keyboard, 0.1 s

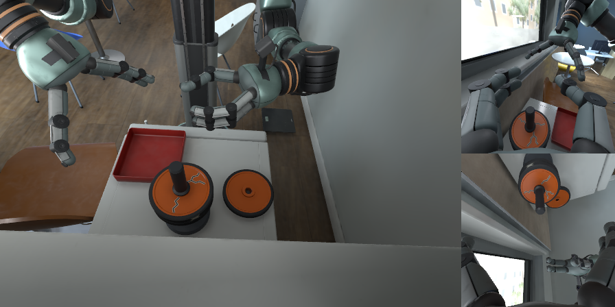R -172 292 269, 56 81 -20, 33 0 94, 126, tips 0 -102 125, 12 100 130, -12 100 130. L -42 254 284, -93 7 -35, -35 0 94, 55, tips 0 37 146, 12 -35 147, -12 -35 147. Base. Camera 677, 5 82 57, 100 -7 0

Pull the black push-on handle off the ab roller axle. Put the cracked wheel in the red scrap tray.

R> d3 L> d3 B 3 17 -0.5
